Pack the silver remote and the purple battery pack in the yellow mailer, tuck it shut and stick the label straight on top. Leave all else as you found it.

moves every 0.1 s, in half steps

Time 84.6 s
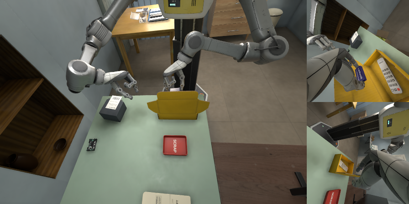C552 R459618352553577464556500583015t515528635i517572636m507547581r489543571e416581430 L506636365505590456599490491030t513483634i517422635m507451568r489453560e613607385

L487596490499520516500t501482497
L487580487501520514500t501482497
L489560483503518513500t501482497
L493536485503512510500t501482497
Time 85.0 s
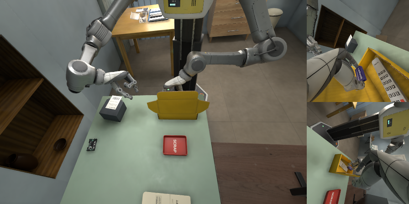C552 R459619352553577464556500583015t515528635i517572636m507547581r489543571e416581430 L502654363490590457597500477030t513483634i517422635m507451568r489453560e617611391

L497514492t501482497
Lt501482497
Lt501482497
Lt501482497
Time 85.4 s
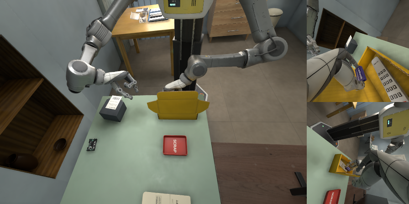C552 R459618352553577464556500583015t515528635i517572636m507547581r489543571e416581430 L502656362487590458597502475030t513483634i517422635m507451568r489453560e618611391

L500510497t501482497
L501530489t501482497
L500546487t502482497
L500552490498500501500t502482497
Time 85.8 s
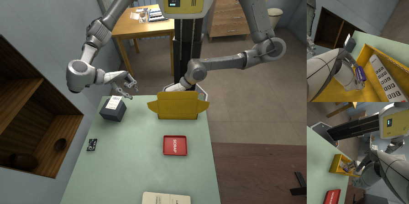C552 R459619352553577464556500583015t515528635i517572636m507547581r489543571e416581430 L501662360487590459597502475030t513483634i517422635m507451568r489453560e617612392

L501554494t502482497
L502554496t502482497
L502546499t502482497
L501534502t502482497
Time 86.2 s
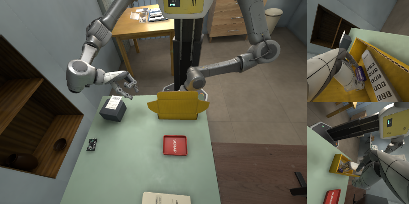C552 R459618352553577464556500583015t515528635i517572636m507547581r489543571e416581430 L501674358486590458597503475030t513483634i517422635m507451568r489453560e615616395

L501518502t501491499i501509499
Lt500501500i500501500
Li500499500
hold
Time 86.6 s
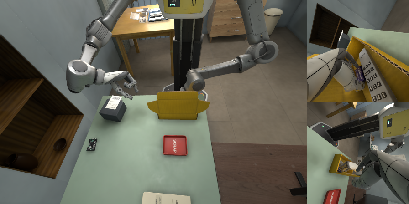C552 R459618352553577464556500583015t515528635i517572636m507547581r489543571e416581430 L501676358486590458597503475032t513485634i517421635m507451568r489453560e614617396

Lt500500499i500499500
Lt500501500i500499500
Lt499504500i500495500m500500501
Li500493500m500501506r500502505
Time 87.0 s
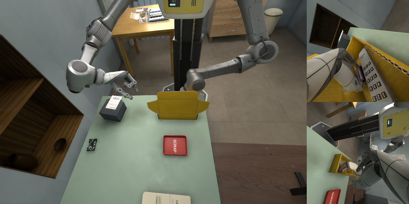C552 R459619352553577464556500583015t515528635i517572636m507547581r489543571e416581430 L501676358486590458597503475035t513486634i517419635m507451568r489453560e614617396

Lt500502500m500502508
Lt500499500m500502508r500501506
L501500502t501498500m500500506r500501506
Lm500500504r500501505
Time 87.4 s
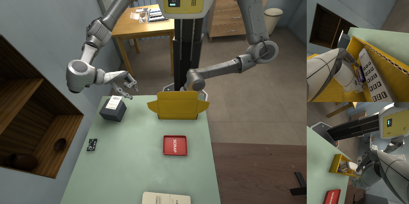C552 R459619352553577464556500583015t515528635i517572636m507547581r489543571e416581430 L501676358486590458597503475037t512487634i517413635m507453577r489455567e614617396

Lm500500503r500502504
Lt500499500r500501502
hold
L500482503
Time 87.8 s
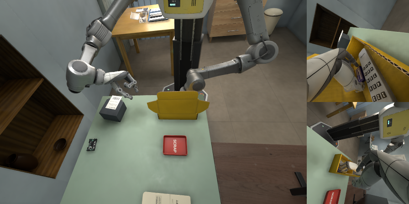C552 R459619352553577464556500583015t515528635i517572636m507547581r489543571e416581430 L501676358487590458597503475036t513486634i517413635m507453580r489457571e614617396

L500456503
L502430509
L503412518
R505500504 L527412522497506510500t500499500i500503500
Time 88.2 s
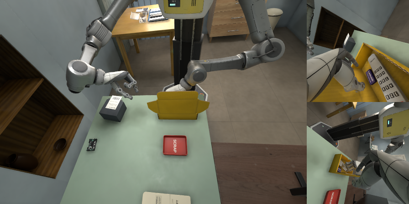C552 R459619352553577464556500583015t515528635i517572636m507547581r489543571e416581430 L502660361485589458596504474036t513486634i517413635m507453580r489457571e617613393

R510504503 L567430522490514526500t501495500i500507500
R515508503 L594436521486520538500t501492500i499510500
R515508503498502501500 L601424520485526542500t502491500i500511500
R512510503 L589418517482530539500t501492500i500505500
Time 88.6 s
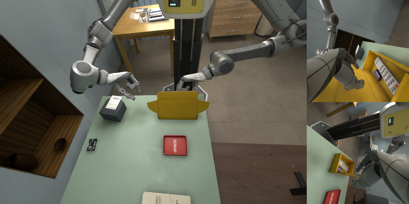C552 R461621352553577464556501583015t515528635i517572636m507547581r489543571e417583431 L520644365455577454587525457022t514477634i516424636m507453580r489457571e643601398

R510510503 L572420515483532533500t501493501i500505500
R510512503 L555428509486532528500t500499500i501505499
R511512504 L547440502489530521500t500502500i500501500
R512510506 L545450496490532513500t500499500i500501500e490340437
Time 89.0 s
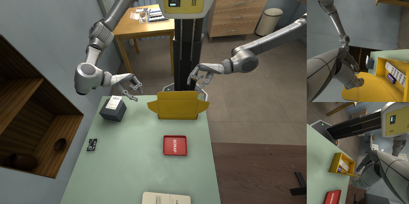C552 R464624353553577464556501583015t515528635i517572636m507547581r489543571e418584431 L531629366432561459569534436018t514475634i517427635m507453580r489457571e656568391

R515510506 L545456493486538505500i499500500e474368447
R515510506 L547470486486546495500t501490498i501508498m500500498r500500498e461394449
R514508505 L551488468484550482500t500498500i499500500m500499500r500500501e447408450
R512506503 L548504448482542471500t500496499i500503499r501500500
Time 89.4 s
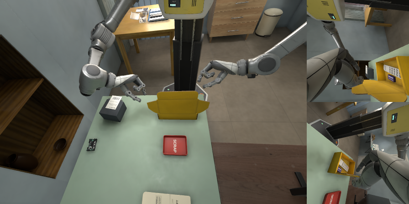C552 R467626353553577464556501583015t515528635i517572636m507547581r489543571e419587431 L541624361426562475546521414011t515469634i517430635m507453579r489457571e650544381

R511506504 L540512431483530465500t499503501i499496501r500500501
R511506504500498497500 L531514428485520464500
R511504504 L523510435486510468500
R508502504 L514504456490504477500
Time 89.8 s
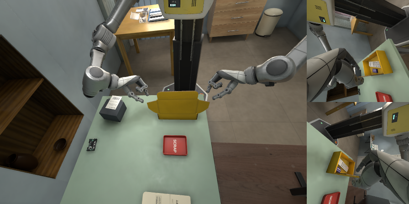C552 R470627353554576464556500583015t515528635i517572636m507547581r489543571e420588431 L548627347438575476538502408015t515471634i516427635m507453580r489457571e640533374

L507500482
L502498496498500497500
hold
hold
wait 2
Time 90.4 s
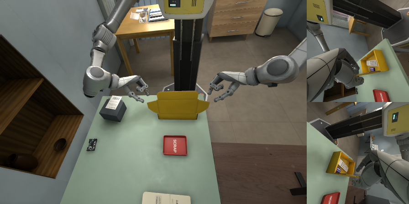C552 R470627353554576464556500583015t515528635i517572636m507547581r489543571e420588431 L548628345440576475538500407015t515471634i516427635m507453580r489457571e638532373

R499498506 L498500504
hold
R498496504 L498498504
hold
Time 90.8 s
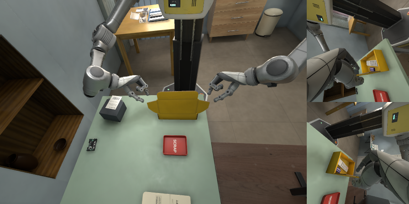C552 R470627353554576464556500583015t515528635i517572636m507547581r489543571e420588431 L548628345440576475538500407015t515471634i516427635m507453580r489457571e638532373

hold
R507514500 L488512501
R518528497500498503500 L478526501502500499500
R525536496 L474532502
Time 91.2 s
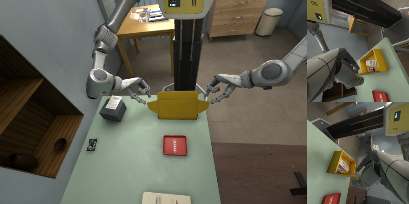C552 R472631352553577465555500584015t515528635i517572636m507547581r489543571e422589430 L545632345441577476538500407015t515471634i516427635m507453580r489457571e635534372

R524534499 L474532502
R524532502 L475532507e471524482
R522530503t501503500i500497500 L476526505t500497500i500501500
R515518503t501506500i500494500 L486516505t501494500i500505500
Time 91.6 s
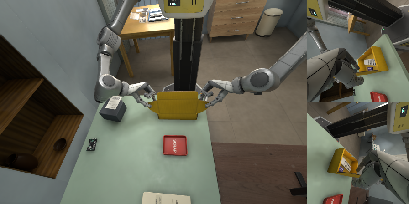C552 R478639352553577465555500584013t515530635i517571636m507547581r489543571e426591429 L540638346441577476538500407014t515470634i516428635m507453580r489457571e630539368

L494506505
Rt501505500i500493500 Lt501495500i500505500
Rt501505500i501494500 Lt501496500i501505500
Rt501505500i501494500 Lt501496500i501505500
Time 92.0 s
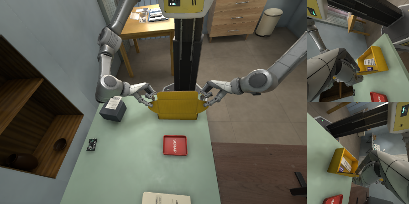C552 R478639352553577465555500584002t516536635i517563636m507547581r489543571e427592429 L540639346441577476538500407004t516464634i517434636m507453580r489457571e630540368

Rt501505500i501493500 Lt501496500i501505500
Rt501505500i500494500 Lt500496500i500505500
Rt501505500i501494499 Lt500496500i500505500
Rt500501500i500496499 Lt500496500i500505500
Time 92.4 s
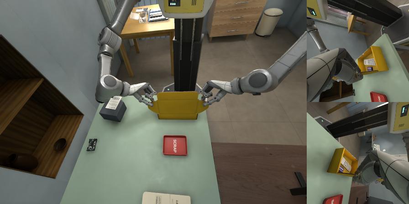C552 R478639352553577465555500584000t517540635i518559637m507547581r489543571e427592429 L540639346441577476538500407000t517460635i517440636m507452580r489457571e630540368

Rt501511496i502486495m500500498r500501498 Lt500501500i501505500
Rt502521491i504476490m500500496r500500497 Lt500495498i501505498
Rt503529487i506470485r500500497 Lt502484494i503515493m500500498r500500498
Rt503527487m500500497r500500497 Lt503473489i504523488m500500496r500500497
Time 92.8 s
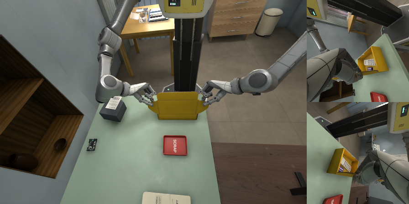C552 R478639352553577465555500584000t517542634i518556636m507547577r489543568e427592429 L539639346441577476538500407000t517458634i518443635m507452579r489457570e630540368

R498498504500504500500t503528488m500500497r500500497e502510503 L501498504500496500500t503472488i505525487r500500497
R501498512500522500500t503528487m500500497r500500497 L499496511500478500500t503474488m500500497r500500497
R505498519500540500500t503528487m500500497r500500497 L496496518500460500500t503475488m500500497r500500497
R508498524500548500500t503528487m500500497r500501497 L493496523498452501500t503475488m500500497r500500497
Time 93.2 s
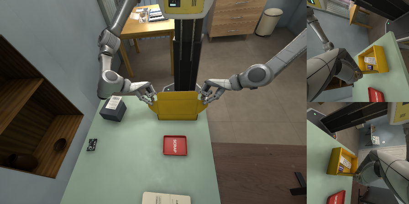C552 R479639353545577455570501571000t517542634i518556635m507547573r489544565e423597435 L539639347447577465555501417000t517457634i518443635m507452574r489457566e635541371

R511498524499552498500t503528487m500500497r500501497 L490496526499450498500t503474489m500500497r500499497
R517498522500552500500t503528487m500500497r500501497 L486498524499448498500t503474488m500500497r500499497
R523500523500548500500t503528487i505473487m500500497 L480500526499450498500t503473488m500500497r500499497
R534504527493542500500t503529487i505474487m500501497r500501498 L474502535493456500500t503473488i504523489m500500497r500499497
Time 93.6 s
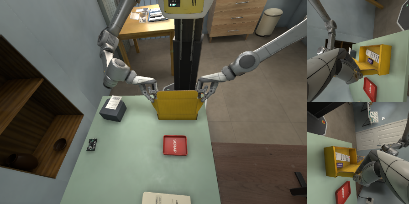C552 R481639357524578442591502540000t517542634i518555635m507547570r489545561e416603449 L537639352464578448582499442000t517458634i518444634m507452571r489455563e646552378

R537508535482536503500t503528487r500502499 L470508543483464501500t503473488m500500497
R533518546471520505500t503527488 L478516550470478500500t503474489m500499497r500499498
R525526552459506506500t503527488m500501499 L487524553459492499500t503475489i504524488r500498499
R515534552456500509500t503527488 L495534552454498500500t502475489
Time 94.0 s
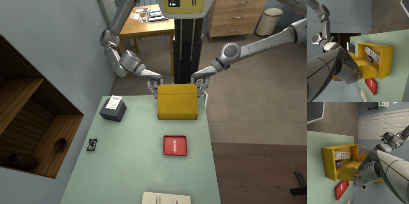C552 R486643366511562422596514525000t517542634i518555636m507549568r489547561e412610465 L534643361473563427589486456000t517456633i518443635m507451568r489454560e651576389

R511542550457496510500t503527488 L499540548453500501500t503475489
R508548547456498511500t503527488 L503546546453500498500t503475489i505525487
R508550540459500512500t503527488 L501548540455500497500t503476489
R508552534461500512500t503527488i506472486 L498548534459498496500t503476489
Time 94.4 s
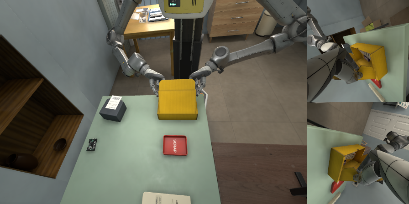C552 R487651374507535407594528518000t517543633i518556636m507549568r489547561e415619485 L535651369474535410589472464000t518456633i518443635m507451567r489453560e652599405

R506552528466500511500t503526488 L499548528464498495500t503476489e484570565
R507550522469502509500t503526488 L500548523466496498500t502476489e484560561
R503548518473504508500t503526489 L501544517472496499500t502476490e483552553
R503532510482504506500t503526489 L500528513483498498500t502476490e488532530
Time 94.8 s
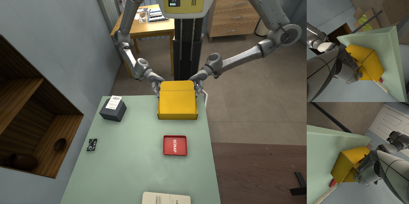C552 R487659378504514401593536508000t517543633i518557636m507549567r489547561e423626498 L535659373478514404589464474000t518456633i518442635m507451567r489453560e649612419

R504512505495502504500t502526489 L499508506t502477490
R502492496513498500500t502525489 L499488496512500499500t502477489
R501478489526496498500t502526488e411428414 L499474488524502499500t502477489
R498470484530496497500t502526488e437442425 L496466485529504498500t502477489
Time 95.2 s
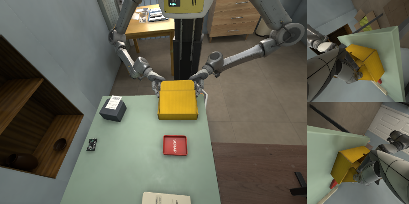C552 R487656376504523403593534512000t517543633i518557636m507549567r489547561e416621492 L535656371477524406589466470000t518455633i518442635m507451567r489453560e650610417

R497468482532496498500t502526488e473468445 L498464484532502498500t502477489
R499468486532496498500t502525488e485478451 L499464486532502498500t502477490i505526486
R499466486532496496500t502525489 L499462486532502498500t502478490
R498466484532498496500t502525489 L498464484532502498500t502478490
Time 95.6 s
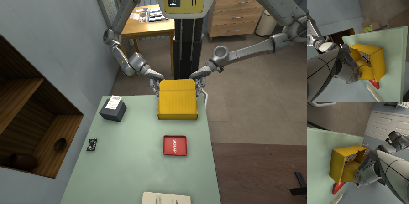C552 R486650373507544410594527520000t517544633i518557636m507549567r489547561e412615481 L535650368476545414588473462000t518455633i518442635m507451567r489453560e651599404

R498470484529498498500t501519492i504477490 L496466485529504498500t501483493i504521490
R498480491519498498500t500507498i501492498 L497478492517502499500t500494498i501507497
R502492499507498500500t500500499i500501500 Lt500501500i500499500
Rt500499500
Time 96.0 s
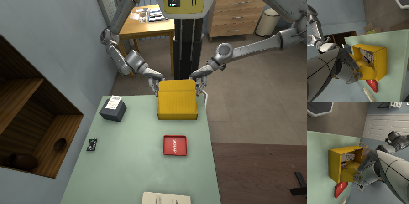C552 R486647371508553416594523524000t517541634i518557636m507549567r489547561e410611475 L535647366476554419588477458000t517457633i518441635m507451567r489453560e652590398

Ri500501500 L500496503i500499500
Rt500502499i499503500 Lt500500499
Rt500500499i499505500 Lt500502500i500497500
Rt499496499i498513499m500499504r500499503 Lt499505500i499494500m500501503r500501503
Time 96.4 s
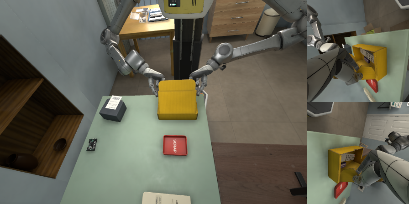C552 R486647371508553416594524524000t517538634i518557636m507549568r489547561e410611474 L535647366475554419588477458000t517459633i518439635m507451567r489453560e651590397

Rt499494500i498516499m500498507r500499506 Lt499507501m500501505r500503507
Rt499494500i499513499m500497506 Lt499506501i499497500m500501509r500503507
Rt500498501i500502500m500501505r500499506 Lt500503501m499500505r500502507
Ri500496500m500501504r500498505 Lm499500504
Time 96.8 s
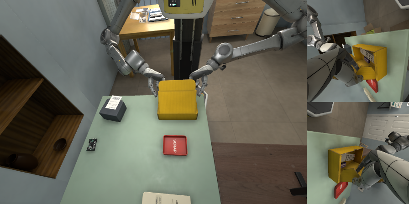C552 R486647371508553416594524524009t516533634i517570636m507547575r489545568e410611474 L535647366475554419588477458005t516465634i517434635m507452575r489456569e651590397

Rt500503501m500501504r500498504 Lm500500502r500500503
Ri500497500 Lm500500502
R499496506t500499500i500501500m500500502r500500501 L501496504t500501500i500498500m500500502r500500501
R501486517t500499500i500501500m500500502 L502486516m500500502
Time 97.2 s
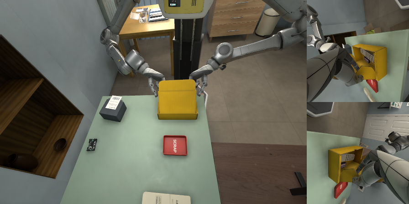C552 R486647372508553416594524524006t516535635i517567635m507548579r489543571e410611474 L535646367475554419588477458006t516465634i517434635m507453578r489456571e652590397

R501474527 L504474528t500502500m500500502
R490470533t500498500i500502500 L514470532i500498500m500500502
R474472532 L529472528
R456480529 L549480521t500501500
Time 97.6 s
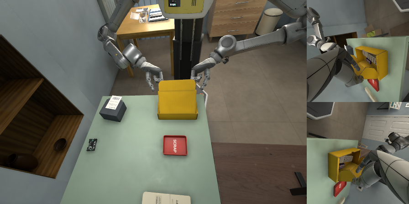C552 R483641378508553416594524524009t516533635i517568635m507548580r489544571e406608479 L540641373475554419588477458008t516467634i517432635m507453580r489456571e655586399

R446488521 L558488513
R464494512 L539494505
R486498505
hold
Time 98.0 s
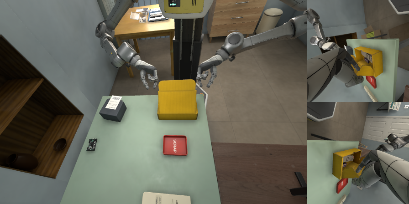C552 R476640381508553416594524524010t515532635i517569635m507548580r489544571e402605485 L547640374475554419588477458009t516467634i517432635m507453580r489456571e662581404

hold
hold
hold
R502496503 L502496503
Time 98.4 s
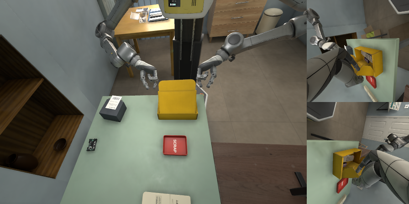C552 R476640380508553416594524524010t515532635i517569635m507548580r489544571e402605485 L546640373475554419588477458009t516467634i517432635m507453580r489456571e662581404

hold
L501498502
hold
hold
R477494503500508487500t500499500i500501500 L519510505510500503500t499502500i499498500
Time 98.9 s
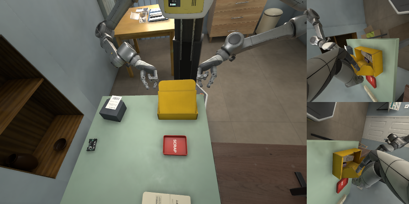C552 R476640380509553416594523524010t515532635i517569635m507548580r489544571e402605484 L547640374475554420588478458009t516467634i517431635m507453580r489456571e663581404

R451486502499516473500t499497500i499504500 L538520506519500508500
R444476500496524462500 L545520503525500513500t499505500i499495500
R451466495494528456500 L544514494529500515500t499508500i500492500
R467456493495532454500i500501500 L534506476535498516500t498510500i500489500
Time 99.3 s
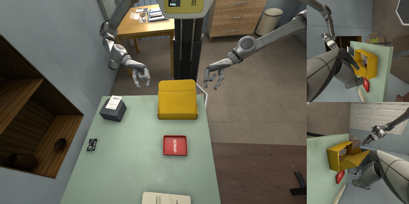C552 R465633379508549413600494506014t515529635i516572635m507548580r489544571e404609497 L556644373470567432589495455019t515474634i516425635m507452580r489456571e670575412

R483448491493534452500 L519498460538494516500t498510500i500489500
R504442492491536452500 L503490445541492517500
R519440495491538452500 L490480432542490515500
R533444500492538453500 L473474422540488512500
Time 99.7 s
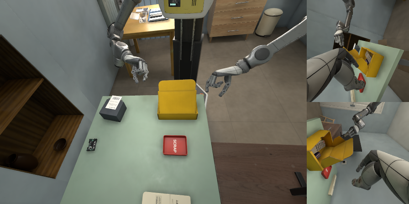C552 R466621377501544410590460481014t515529635i516572635m507548580r489544571e412617505 L556642361464581454591519463031t513482634i516416635m507453580r489456571e668567405

R544448501491534456500 L457474417537488509500
R544456504492528463500e449452463 L444480417538488506500
R539466505492522470500e451452452 L435486419537488502500
R546472507494526469500e509508463 L427500425535488496500
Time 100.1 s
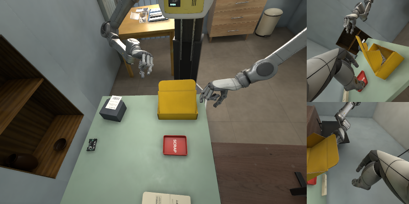C552 R475613377493540409570437467014t515529635i516572635m507548580r489544571e405610499 L543640343464590475593531479031t513482634i516416635m507453580r489456571e653559385

R564472511494532462500e563564474 L423512436535488493500
R581480516495536458500e611598480 L421522450534490489500
R591490516496540455500e651612487 L421532463535492486500
R590504512497538457500e672602494 L424536480534494482500e365488440
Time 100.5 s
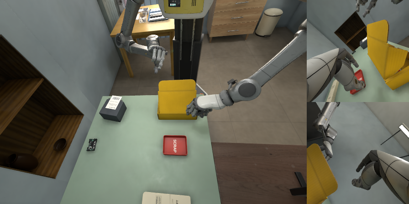C552 R492610380481542411535418454014t515529635i516572635m507548580r489544571e427629495 L526647334474596500596526493032t513482634i516416635m507453580r489456571e627553367

R589516507497536460500e676580499 L425540497533496480500e365492453
R579526505499532466500e654552500 L431536512528498481500
R568530503501526472500 L439528522525502480500
R554530501500518477500 L449520529522504483500
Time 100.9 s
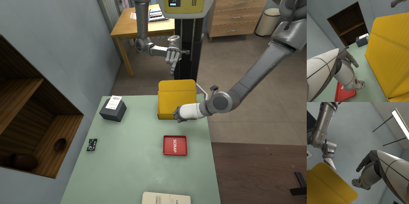C552 R508616380473547416503413450014t515529635i516572635m507548580r489544571e461641495 L512654337488597521599513497032t513482634i516416635m507453580r489456571e600551359

R540526499499514483500 L458512530517504487500
R522516499500508490500 L476504521
L492498509
hold
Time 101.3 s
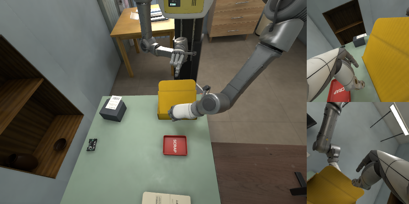C552 R512620380471549418495413450014t515529635i516572635m507548580r489544571e470643495 L508655340492596527600509497032t513482634i516416635m507453580r489456571e590551359

R500498503 L500498503500500500500
hold
hold
hold
R497500502
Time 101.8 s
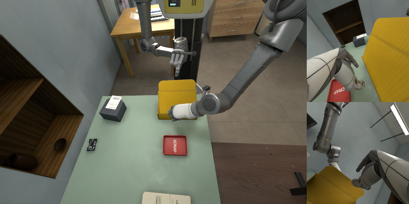C552 R512620380472549418496413450014t515529635i516572635m507548580r489544571e470643495 L508655340492596527600509497032t513482634i516416635m507453580r489456571e590551358

hold
hold
hold
R498508494502500499500 L500518513
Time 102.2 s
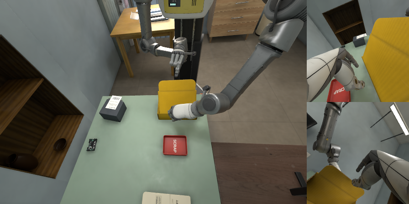C552 R512620379472549418496414450014t515529635i516572635m507548580r489544571e470643495 L508656341492596527600509497032t513482634i516416635m507453580r489456571e590551358

R497520487 L500536523
R498524484502502499500 L500542526
R496522485 L498536524
R497522487 L499524521
